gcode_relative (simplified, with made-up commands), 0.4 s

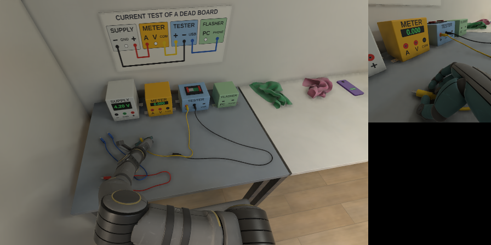R 536 251 6, 70 31 -64, 40 -91 0, 8, tips 14 25 91, 15 54 92, 6 36 62. Base. Camera 16 146 706, 64 -12 -75, -18 -98 0

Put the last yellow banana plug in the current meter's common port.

G91 G1 X0.3 Y0.0 Z-1.3 A-0.1 B0.0 C-0.1 S6.3
M100 (thumb) -1.1 -4.4 0.1
M100 (index) -0.2 -5.8 0.2
